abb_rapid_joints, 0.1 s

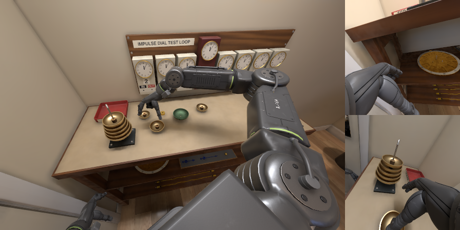R joints 99 64 -97 112 106 -50 9, 482 -164 951, -19 24 -95, 77 64 0, 81, tips 12 -10 103, 20 89 104, 5 89 106, -9 34 55, -18 33 50. L joints -28 21 -8 134 20 -59 31, 335 139 705, 1 -43 -90, -100 -5 1, 81, tips 13 10 103, 18 -89 104, 3 -89 105, -11 -90 102, -24 -88 86. Torso joints 637. Base. Head -33 44. Camera 120 -46 1311, 60 -39 -70, -55 -83 0
T_ROB_R: MoveAbsJ [98.5,63.7,-97.1,111.7,105.7,-49.9,9.5], vmax, fine, tool0;
T_ROB_R: g_MoveTo 80.6;
T_ROB_R: Set_thumb [12.5,-10.2,103.3];
T_ROB_R: Set_index [19.7,89.1,104.3];
T_ROB_R: Set_middle [5.2,89.1,105.7];
T_ROB_R: Set_ring [-8.7,33.9,55.1];
T_ROB_R: Set_little [-18.4,33.0,50.1];
T_ROB_L: MoveAbsJ [-28.0,20.9,-8.1,133.9,19.6,-58.9,31.4], vmax, fine, tool0;
T_ROB_L: g_MoveTo 80.6;
T_ROB_L: Set_thumb [12.6,10.3,103.3];
T_ROB_L: Set_index [17.7,-89.0,104.3];
T_ROB_L: Set_middle [3.4,-89.5,105.3];
T_ROB_L: Set_ring [-10.6,-90.1,102.1];
T_ROB_L: Set_little [-23.7,-87.9,85.7];
Set_torso [637.3];
Set_base [0.0,0.0,0.0];
Set_head [-33.5,44.3];

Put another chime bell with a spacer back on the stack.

T_ROB_R: MoveAbsJ [92.8,67.2,-98.7,111.8,104.0,-45.8,3.8], vmax, fine, tool0;
T_ROB_R: g_MoveTo 80.0;
T_ROB_R: Set_thumb [12.3,-10.2,103.4];
T_ROB_R: Set_index [19.6,88.4,104.5];
T_ROB_R: Set_middle [5.1,89.3,105.6];
T_ROB_R: Set_ring [-8.7,34.2,54.6];
T_ROB_R: Set_little [-18.2,33.0,50.1];
Set_base [-0.1,0.1,0.0];
